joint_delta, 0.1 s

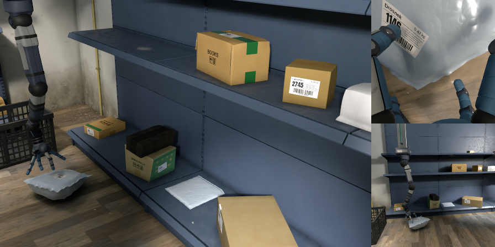R joints -104 -20 53 0 -55 0, 13 -54 134, 9 -35 -93, -22 91 -36, 124, tips 0 -70 147, 112 0 131, 0 70 147, -115 0 129. Torso joints 12. Base. Camera -485 -2118 1217, 53 76 -38, 82 -57 1

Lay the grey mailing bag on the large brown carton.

R500550381500569500501t500500500i504500496m500500500r500500500
